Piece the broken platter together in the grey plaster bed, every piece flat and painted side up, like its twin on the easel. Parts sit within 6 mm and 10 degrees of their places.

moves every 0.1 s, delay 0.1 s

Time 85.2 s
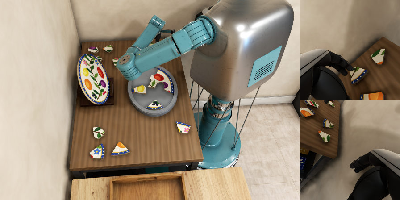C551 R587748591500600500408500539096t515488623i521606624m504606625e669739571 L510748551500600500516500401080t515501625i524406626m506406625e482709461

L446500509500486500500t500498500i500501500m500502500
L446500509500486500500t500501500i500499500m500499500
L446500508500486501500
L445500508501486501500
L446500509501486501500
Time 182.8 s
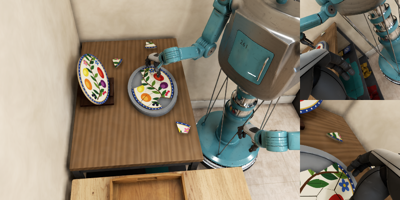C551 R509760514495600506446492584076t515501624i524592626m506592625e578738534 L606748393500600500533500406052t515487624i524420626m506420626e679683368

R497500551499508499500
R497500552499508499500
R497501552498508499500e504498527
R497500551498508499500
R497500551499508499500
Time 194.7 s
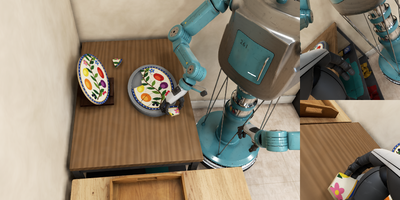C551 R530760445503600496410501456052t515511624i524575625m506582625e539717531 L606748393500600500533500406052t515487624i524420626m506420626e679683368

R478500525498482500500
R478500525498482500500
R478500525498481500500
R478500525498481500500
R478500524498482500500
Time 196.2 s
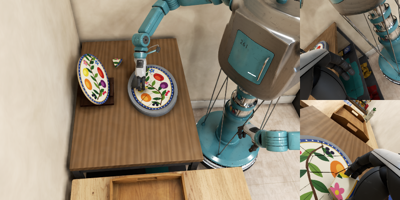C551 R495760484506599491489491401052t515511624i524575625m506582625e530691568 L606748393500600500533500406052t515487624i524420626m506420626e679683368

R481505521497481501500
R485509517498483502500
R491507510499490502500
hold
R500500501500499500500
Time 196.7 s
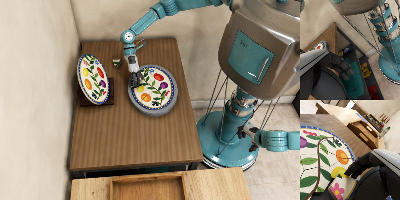C551 R487763492507599488516487402052t515511624i524575625m506582625e529695562 L606748393500600500533500406052t515487624i524420626m506420626e679683368

hold
hold
R500503500500500501500
R501507500
R501509501500501501500
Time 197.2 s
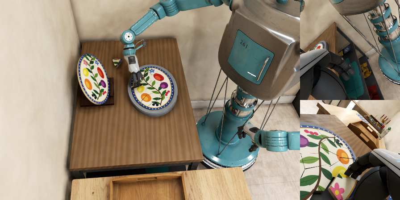C551 R487764492507599488517487402052t515511624i524575625m506582625e529696561 L606748393500600500533500406052t515487624i524420626m506420626e679683368

R501508501e500500500
R501505501
hold
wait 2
R500501500t500506500i500497500m500497500
R500502500t500499500i500499500m500499500
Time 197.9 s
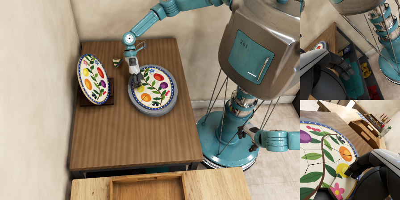C551 R487766493506599488516487402052t515511624i524575626m506582625e530696561 L606748393500600500533500406052t515487624i524420626m506420626e679683368

Ri500501500m500501500
R500499500t500499500i500502500m500502500
R500492500501500500500t500499500i500503500m500503500
R500484500502500501500t500496500i500507500m500505500
R501483499507499504500t500493500i500513500m500508500
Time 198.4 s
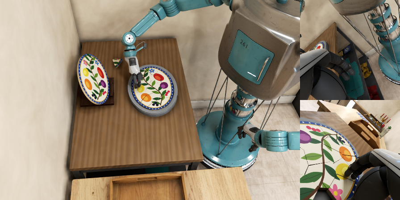C551 R487764493506599489516488402057t515509624i524578626m506584625e529694563 L606748393500600500533500406052t515487624i524420626m506420626e679683368

R501487498511502505500t500495500m500505500
R500493499509516503500
R500498500504531501500
R500500501500537500500
R501500500499535500500
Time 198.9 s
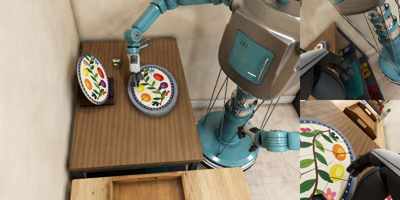C551 R487760493500600501487501401072t515503624i524590626m507590625e530688570 L606748393500600500533500406052t515487624i524420626m506420626e679683368

R501500499499533500500
R501500498499533500500e508509508
R500500499500537500500e512524504
R499500500500543500500e513531497
R498499501500548501500
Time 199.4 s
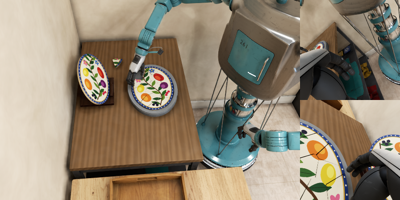C551 R488760493501600501429501429072t515503624i524590626m507590625e534694573 L606748393500600500533500406052t515487624i524420626m506420626e679683368

R498500501500551501500
R498500500500553501500
R499500500501554500500
R495500508501545500500
R486500522501528500500
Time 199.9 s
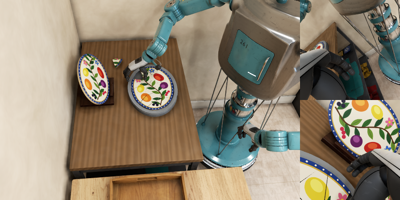C551 R487760493500600499401500516072t515503624i524590626m507590625e536709558 L606748393500600500533500406052t515487624i524420626m506420626e679682368

R478500534501515500500
R475501540501511500500e497489516
R474500541500511500500
R473500541500511500500
R473500542500511500500
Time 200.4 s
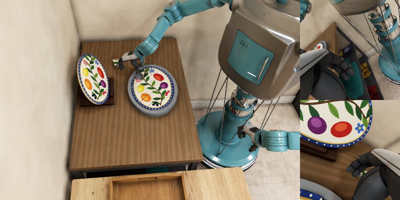C551 R476760510500600500409500542072t515503624i524590626m507590625e536705563 L606748393500600500533500406052t515487624i524420626m506420626e679683368

R474500542500511500500
R474501541500511500500
R474503541501511500500
R477509535501511500500
R483516525500509501500
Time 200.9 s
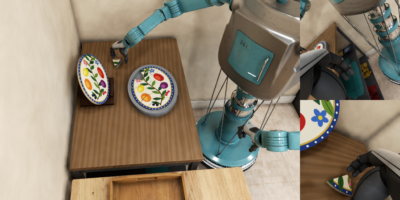C551 R460761534501600500421501561072t515503624i524590626m507590625e535702566 L606748393500600500533500406052t515487624i524420626m506420626e679683368

R491517514500506501500
R497509506
hold
R500500500
hold
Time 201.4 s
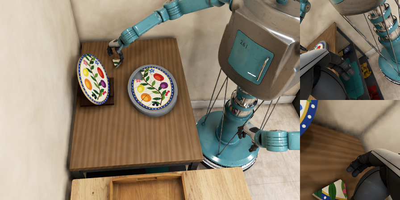C551 R457766539500600500426500567072t515503624i524590626m507590625e535703564 L606748393500600500533500406052t515487624i524420626m506420626e679683368

R500506500t500506500i500496500m500495500
R501515500e500502496
R501520500m500495500
R500516500t500505500i500496500m500495500
R500510500t500504500i500496500m500495500
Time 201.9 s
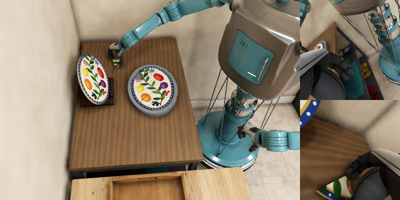C551 R457772540500600500426500567062t515509624i524586626m506585625e535704563 L606748393500600500533500406052t515487624i524420626m506420626e679683368

Rt500504500i500496500m500495500
Rt500504500i500496500m500495500
Rt500504500i500495500m500495500
Rt500504500m500495500
Rt500499500i500495500m500501500
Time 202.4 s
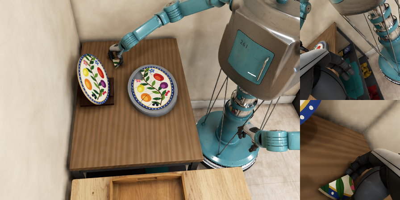C551 R457774540500600500426500567051t515513624i524580626m506578625e535705562 L606748393500600500533500406052t515487624i524420626m506420626e679683368

Ri500495500
Rt500503500i500499500m500498500
Rt501509499i499498499m500495499
Rt501513499i499496499m500494499
R500501500
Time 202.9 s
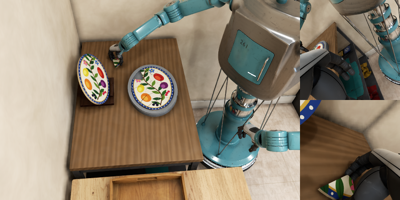C551 R457774540500600500426500567049t515514624i524579625m506577625e535705562 L606748393500600500533500406052t515487624i524420626m506420626e679683368

Ri500494500m500494499
R500499500
R500487500
R500472500
R500457500
R500450500500499500500
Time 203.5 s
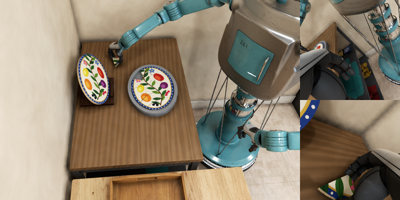C551 R457766540500600500426500567048t515514624i524578626m507577625e534702566 L606748393500600500533500406052t515487624i524420626m506420626e679683368

R499459498500493500500
R498473496500486499500
R497482493500482499500
R495486490499481500500
R495490487499481500500
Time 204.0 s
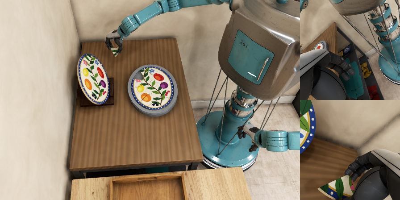C551 R456749537500600500413500550048t515514624i524578626m507577625e534695573 L606748393500600500533500406052t515487624i524420626m506420626e679683368

R494492485500481500500
R494494483500481500500
R495496483499481500500e497494500
R496498483499481500500
R495498484499481500500
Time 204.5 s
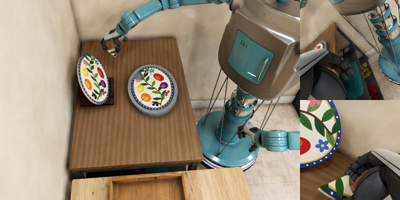C551 R453745529501600499401501516048t515514624i524578626m507577625e533692573 L606748393500600500533500406052t515487624i524420626m506420626e679682368

R496499483500481500500
R496499482500481500500
R497500482499481500500
R498500482499481500500
R499500482499481500500
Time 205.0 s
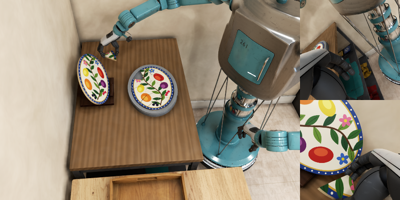C551 R452745520501600499401501484048t515514624i524578626m507577625e532692571 L606748393500600500533500406052t515487624i524420626m506420626e679682368

R500499482499481500500
R502500482500481500500
R503500482500481500500
R505500483499481500500
R507500484499481500500
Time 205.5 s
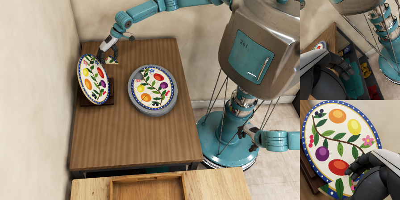C551 R452745509502600499415501447048t515514624i524578626m507577625e530693565 L606748393500600500533500406052t515487624i524420626m506420626e679682368

R510500486499481500500
R512500487499481500500
R514500490500481500500
R516501491500481500500
R517501493499481500500
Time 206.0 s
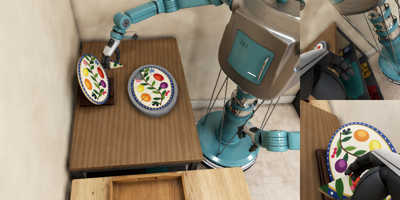C551 R459745503502600498439500421048t515514624i524578626m507577625e530694564 L606748393500600500533500406052t515487624i524420626m506420626e679682368

R517501495499481500500
R517501497499481500500
R518502498499480500500
R518503500499480500500
R518503501500481500500
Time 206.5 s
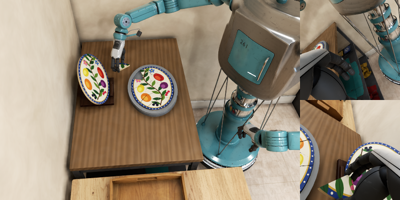C551 R468746500502600497471498404048t515514624i524578626m507577625e531695565 L606748393500600500533500406052t515487624i524420626m506420626e679682368

R517503501500481500500
R517504502499481500500
R517505502499481500500
R517506503500481500500
R516507503500481500500
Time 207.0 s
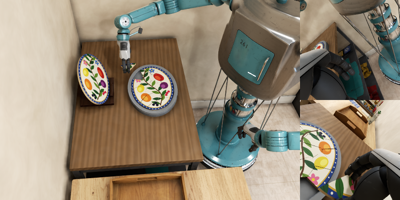C551 R478748501503600497506497400048t515514624i524578626m507577625e531696564 L606748393500600500533500406052t515487624i524420626m506420626e679682368

R516508504499481500500
R515509503499481500500
R514511503499481500500
R512512503499481500500
R511513503500481500500
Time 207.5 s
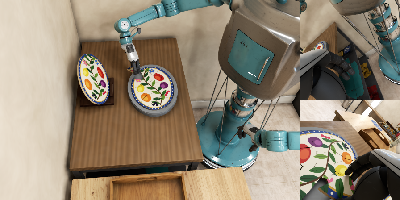C551 R486753503503600496541495409048t515514624i524578626m507577625e531699561 L606748393500600500533500406052t515487624i524420626m506420626e679682368

R509515503500481501500
R507516502499481501500
R505517501499481500500t499511499m500495499
R502516501500483500500
R501510500500489501500
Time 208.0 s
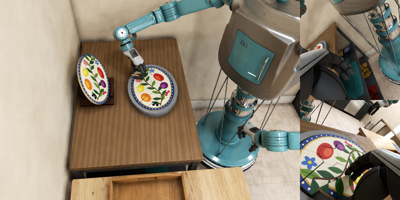C551 R490762505504600496570494429048t515514624i524578626m507577625e528700550 L606748393500600500533500406052t515487624i524420626m506420626e679682368

hold
hold
R500502500
R500505500501501500500
R501506500t501511499i499495499
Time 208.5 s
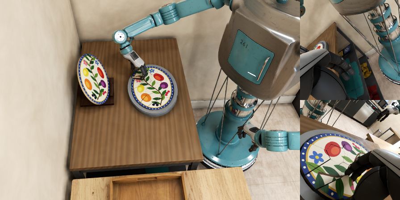C551 R490764505503600496575495434048t514514624i524578626m507577625e528701549 L606748393500600500533500406052t515487624i524420626m506420626e679682368

R502504500
R502502500
hold
hold
R500501500t501509499i500496500m500496499
Rt500503500i500499500m500499500
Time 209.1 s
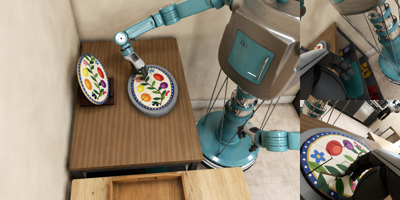C551 R490766505503600497574495433048t514514625i524578625m507577625e529701549 L606748393500600500533500406052t515487624i524420626m506420626e679682368

R500501500t500499500i500501500m500501500
R500499500t500499500i500501500m500501500
R503489498500501500500t500498500i500502500m500502500e500496512
R509480496500503500500t500498500i500503500m500503500
R524479490500506500500t500494500i500507500m500508500
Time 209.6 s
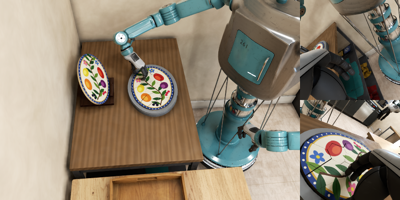C551 R491763504503600497573496432052t514512625i524580626m507579625e529700553 L606748393500600500533500406052t515487624i524420626m506420626e679683368

R539482484500507500500t501489500i500512500m500513500
R548486481501508500500t501489500i500511500m500513500
R550489479501509500500
R550490479500509499500
R549490479500508499500
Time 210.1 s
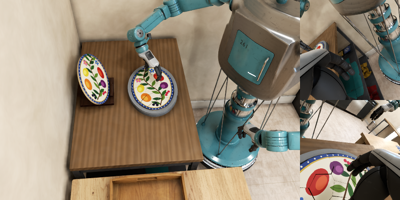C551 R513755495502600498563498422079t515500625i524593626m507594625e536700570 L606748393500600500533500406052t515487624i524420626m506420626e679683368

R549490479500508500500
R549490479500508500500e504498508
R549490479500508500500
R549489479500509500500
R549490479500509499500
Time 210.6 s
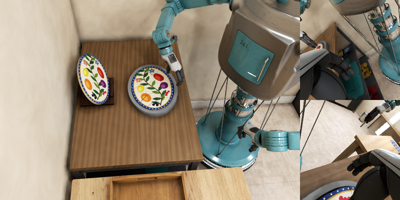C551 R540749484500600499551499414080t515499625i524594626m507594625e538701574 L606748393500600500533500406052t515487624i524420626m506420626e679683368

R549490479500508499500
R549490479501508500500
R548490479501509500500
R545490480500508500500
R539491483500507500500
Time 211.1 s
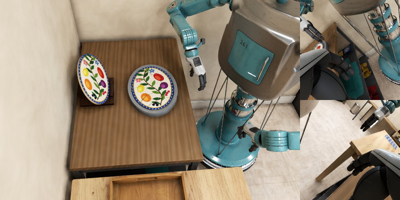C551 R566744473500600500536500407080t515499625i524594626m507594625e541713561 L606748393500600500533500406052t515487624i524420626m506420626e679683368

R524494490500505500500
hold
hold
hold
hold
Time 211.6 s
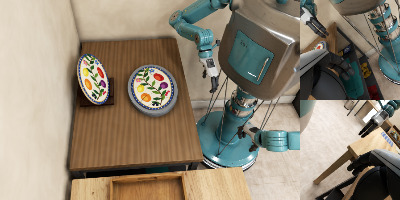C551 R575742470500600500531500405080t515499625i524594626m507594625e543717556 L606748393500600500533500406052t515487624i524420626m506420626e679683368

hold
hold
hold
hold
hold
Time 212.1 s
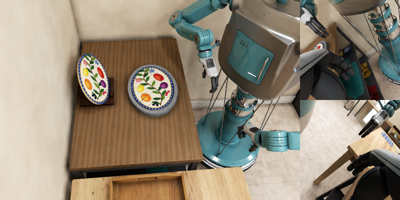C551 R575742470500600500531500405080t515499625i524594626m507594625e543717556 L606748393500600500533500406052t515487624i524420626m506420626e679683368

hold
hold
hold
hold
hold
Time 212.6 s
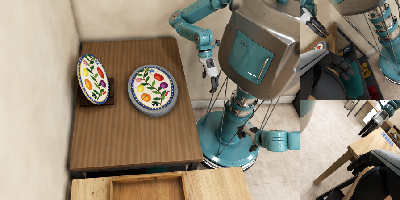C551 R575742470500600500531500405080t515499625i524594626m507594625e543717556 L606748393500600500533500406052t515487624i524420626m506420626e679683368

done
